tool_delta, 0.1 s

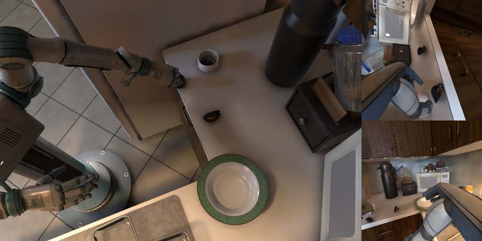R -336 704 170, 42 63 65, 91 -31 -29, 93, tips 15 -10 122, 21 103 119, 4 105 123, -13 105 119, -28 101 98. L -99 904 583, 39 77 50, -79 0 61, 23, tips 15 -18 122, 15 -77 123, 7 -36 87, -9 -31 79, -18 -32 70. Camera 1889, -7 91 41, 100 8 0

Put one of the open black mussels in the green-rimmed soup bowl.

R500501501500500500500 L507497528501500501505t499503500i500497500m500500500r500500499l500500500
